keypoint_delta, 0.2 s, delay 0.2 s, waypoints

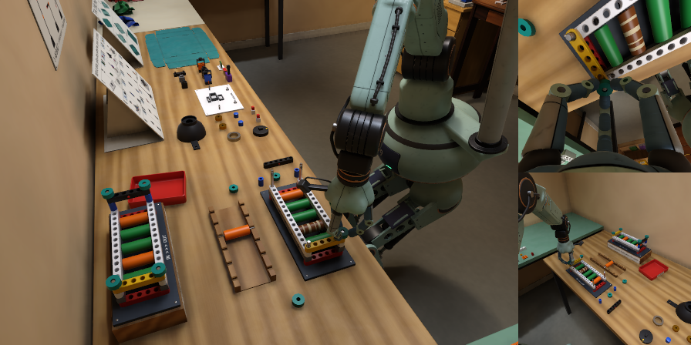R 164 604 531, 0 100 0, 65 0 76, 19, tips 0 -17 146, 15 9 146, -15 9 147. Base. Camera 683, -2 64 77, 100 3 0

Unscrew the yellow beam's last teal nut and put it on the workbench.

R500500500509500511490500489t500510496i490491494m512492493 B500500500
